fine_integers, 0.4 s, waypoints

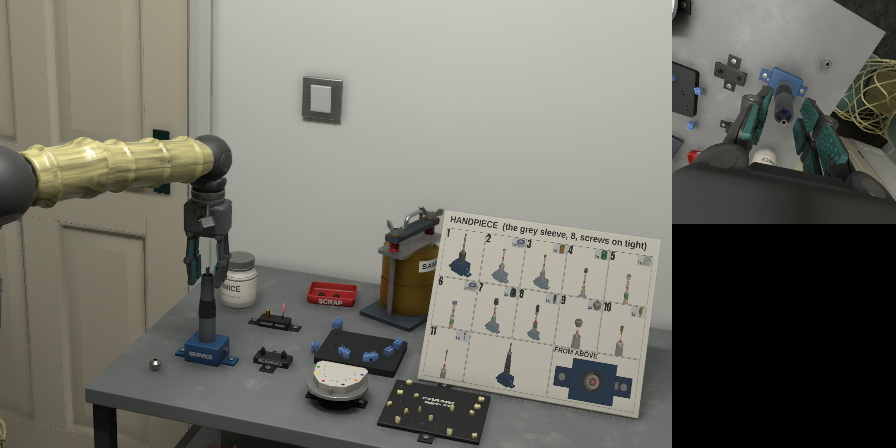R 625 -216 182, 0 0 -100, -94 33 0, 39. Base. Camera 562 -1902 896, 17 93 -34, 99 -16 5
62524,-21598,18225,-18163,25632,27,3869,0,0,0

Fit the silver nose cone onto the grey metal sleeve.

61728,-22048,23927,-18671,25265,-25,3868,6,0,4
